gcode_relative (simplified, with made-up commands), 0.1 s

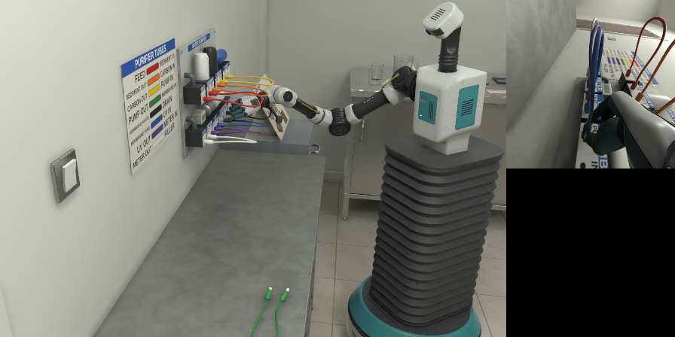R 675 -462 1035, 77 -42 -47, 58 77 26, 2, tips 16 35 123, 16 59 125, 7 45 63, -10 42 56, -22 42 51. Base. Camera 1438 1318 1668, -40 -82 -40, -90 44 0

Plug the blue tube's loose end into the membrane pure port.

G91 G1 X0.9 Y-1.2 Z-0.3 A-0.6 B-0.4 C1.0 S0.0
